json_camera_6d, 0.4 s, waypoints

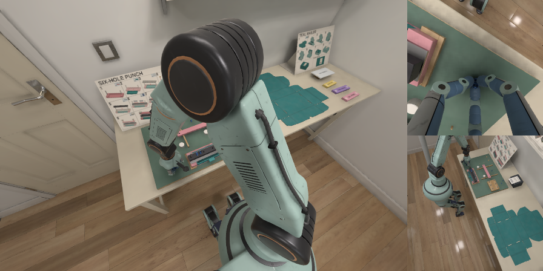R -146 160 679, 0 56 83, -90 35 -25, 7, tips 0 -11 147, 11 6 147, -10 6 147. Base. Head -26 56. Camera 1469, 0 -56 -83
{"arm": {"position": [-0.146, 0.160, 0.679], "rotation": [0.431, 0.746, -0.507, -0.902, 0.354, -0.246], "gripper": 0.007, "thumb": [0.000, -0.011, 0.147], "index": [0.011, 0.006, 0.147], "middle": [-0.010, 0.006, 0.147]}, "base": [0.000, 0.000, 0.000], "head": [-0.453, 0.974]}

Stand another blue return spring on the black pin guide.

{"arm": {"position": [-0.144, 0.150, 0.664], "rotation": [0.431, 0.746, -0.507, -0.902, 0.354, -0.246], "gripper": 0.000, "thumb": [0.000, -0.003, 0.142], "index": [-0.002, -0.001, 0.140], "middle": [0.002, -0.001, 0.140]}, "base": [0.000, 0.000, 0.000], "head": [-0.453, 0.974]}
